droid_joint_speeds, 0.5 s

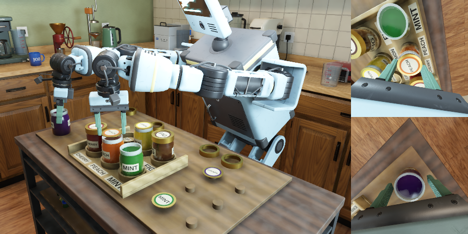R joints 130 17 -104 37 -81 83 38, 730 -259 86, 16 -5 -99, -32 -95 0, 90. L joints 130 3 -86 36 95 -100 97, 666 94 138, -2 -4 -100, 90 -44 0, 62. Torso joints 359. Base. Camera 1000 888 516, -55 -75 -37, -81 58 1

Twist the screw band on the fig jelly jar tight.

[-0.03, 0.01, -0.01, 0.03, -0.01, -0.04, 0.02, 0.18, -0.03, -0.01, 0.00, -0.02, -0.01, 0.01, -0.01, 0.51, 0.000, 0.000, 0.000, 0.000]
